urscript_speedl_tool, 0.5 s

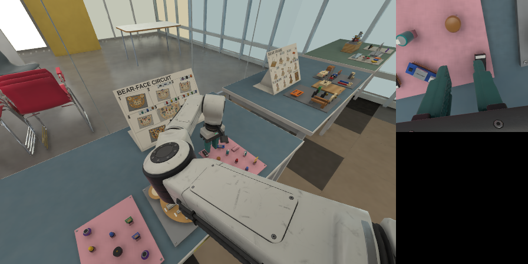R 60 535 484, 0 100 0, -83 0 -56, 30. Base. Camera 584, 0 67 74, 100 0 0

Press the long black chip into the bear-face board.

speedl(in_tool([-0.012, 0.027, 0.012, 0.00, 0.00, 0.45]), a=5)
rq_move(172)
set_base([0.000, 0.000, 0.000])
